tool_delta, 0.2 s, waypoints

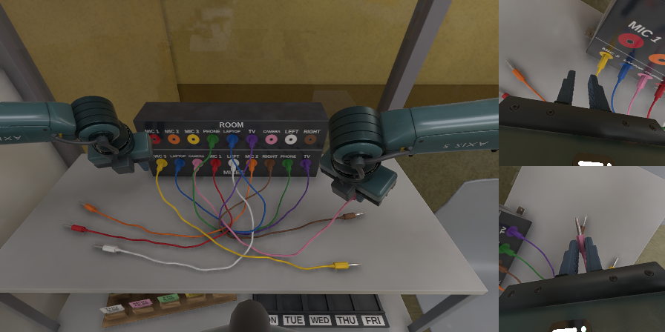R 213 356 326, 37 87 33, 66 0 -75, 13. L -267 381 433, -11 88 46, 97 0 24, 23. Base. Head 0 41. Camera 1281, 0 66 75, 100 0 0

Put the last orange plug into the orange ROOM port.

R495457478509500483487 L492468502509500483500 B500500500
